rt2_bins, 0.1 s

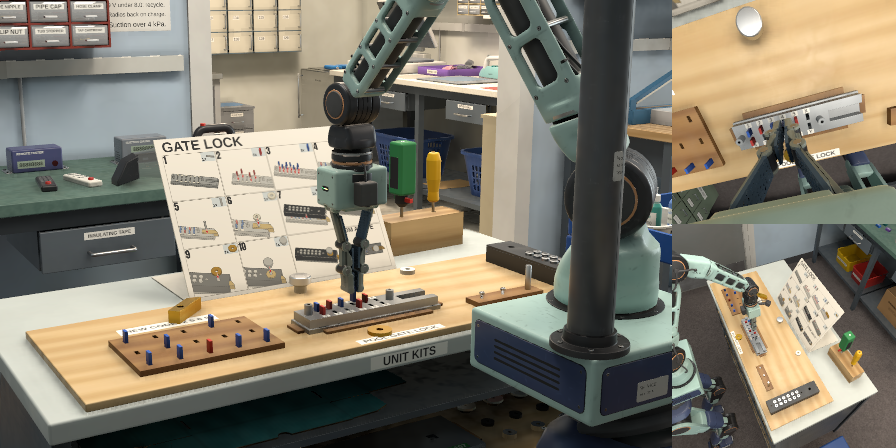R 430 142 954, 0 0 -100, 0 -100 0, 4. Base. Camera -841 912 1395, 84 -49 -23, -50 -86 0

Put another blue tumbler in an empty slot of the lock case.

0 128 128 126 128 128 128 255 128 128 128
